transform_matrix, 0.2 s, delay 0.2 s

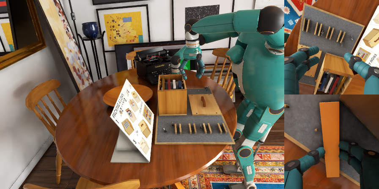R 491 -211 25, 0 1 -100, 74 68 0, 25, tips 0 -21 145, 12 21 146, -12 21 146. L 440 293 337, 0 0 -100, 97 25 1, 49, tips 0 34 146, 12 -33 146, -12 -33 146. Base. Camera 567 1273 736, 12 -89 -44, -99 -8 -9
right matrix: -0.676 0.737 -0.004 0.491 0.737 0.676 0.007 -0.211 0.008 0.002 -1.000 0.025; gripper: 0.025; thumb: 0.000 -0.021 0.145; index: 0.012 0.021 0.146; middle: -0.012 0.021 0.146
left matrix: -0.251 0.968 0.005 0.440 0.968 0.251 0.002 0.293 0.001 0.005 -1.000 0.337; gripper: 0.049; thumb: 0.000 0.034 0.146; index: 0.012 -0.033 0.146; middle: -0.012 -0.033 0.146
base: 0.000 0.000 0.000

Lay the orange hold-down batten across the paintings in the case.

right matrix: -0.676 0.737 -0.003 0.491 0.736 0.676 0.008 -0.212 0.008 0.003 -1.000 0.032; gripper: 0.009; thumb: 0.000 0.004 0.133; index: 0.012 0.001 0.138; middle: -0.012 0.001 0.139
left gripper: 0.050
